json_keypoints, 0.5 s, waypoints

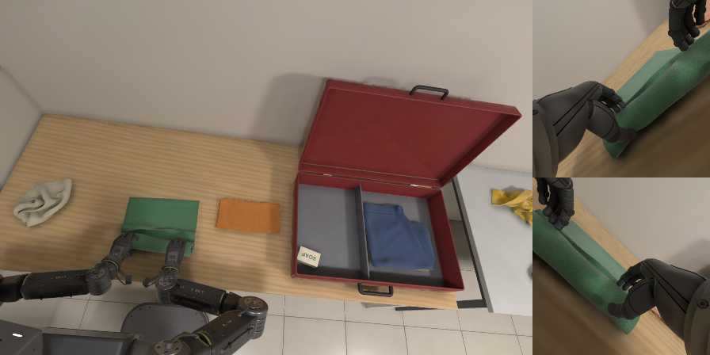R 401 -88 829, 34 3 -94, 94 8 34, 33, tips 13 18 104, 17 63 105, 3 64 105, -11 64 102, -23 66 92. L 402 71 828, 33 -4 -94, -94 10 -33, 39, tips 13 -14 104, 18 -64 105, 3 -65 106, -10 -65 102, -23 -67 92. Base. Camera 181 -328 1965, 45 -7 -89, 7 -99 12
{"right": {"points": [360.0, -91.9, 941.7, 375.9, -90.1, 819.8, 425.5, -85.6, 837.9], "thumb": [13.2, 17.7, 104.1], "index": [17.3, 62.8, 105.1], "middle": [3.3, 63.8, 105.0], "ring": [-10.7, 64.2, 102.3], "little": [-23.3, 65.6, 91.9]}, "left": {"points": [362.7, 75.8, 941.3, 374.3, 74.3, 818.3, 429.3, 68.5, 837.5], "thumb": [12.8, -13.6, 104.4], "index": [17.9, -64.4, 105.4], "middle": [3.0, -65.1, 105.6], "ring": [-10.5, -65.1, 102.3], "little": [-23.3, -67.1, 91.8]}, "base": [0.0, 0.0, 0.000]}

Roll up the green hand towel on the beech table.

{"right": {"points": [362.9, -90.8, 917.8, 375.6, -89.2, 795.4, 427.1, -84.5, 813.0], "thumb": [12.2, 16.0, 104.0], "index": [17.8, 63.1, 105.1], "middle": [3.2, 63.4, 105.1], "ring": [-10.7, 64.0, 102.2], "little": [-23.4, 65.4, 91.9]}, "left": {"points": [369.7, 76.7, 917.9, 379.0, 75.8, 794.7, 434.2, 70.0, 812.8], "thumb": [12.8, -13.9, 104.4], "index": [17.9, -64.2, 105.4], "middle": [3.0, -64.9, 105.6], "ring": [-10.4, -65.6, 102.2], "little": [-23.3, -66.9, 91.8]}}
